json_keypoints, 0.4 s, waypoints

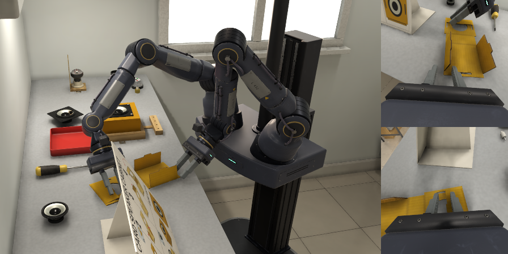R 611 1 24, 1 71 -70, 99 -8 -7, 28. L 385 27 26, 78 -1 -63, -1 -100 0, 36. Base. Camera 1112 1029 854, -53 -70 -47, -81 58 5
{"right": {"points": [609.8, -84.9, 108.6, 586.5, 2.5, 26.0, 634.6, -1.3, 22.6]}, "left": {"points": [291.9, 27.9, 101.6, 384.7, -1.0, 25.8, 385.3, 55.1, 25.9]}, "base": [0.0, 0.0, 0.000]}

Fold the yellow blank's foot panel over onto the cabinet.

{"right": {"points": [609.6, -84.7, 106.1, 585.7, 2.1, 23.2, 633.8, -1.6, 19.5]}, "left": {"points": [307.4, 27.0, 100.4, 400.3, 16.3, 24.6, 400.5, 36.3, 24.7]}}
